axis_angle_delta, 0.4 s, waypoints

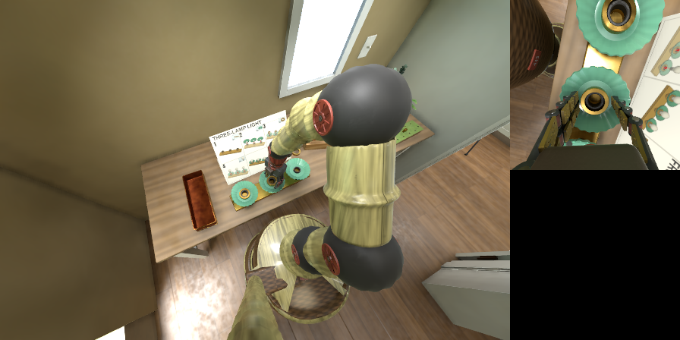R 389 8 96, 1 0 -100, 86 51 1, 65. Base. Camera 39 178 901, 46 -10 -88, -21 -98 0

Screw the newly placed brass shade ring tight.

position: 0.0 0.0 0.0; rotation: -0.01 -0.01 1.00 45.3
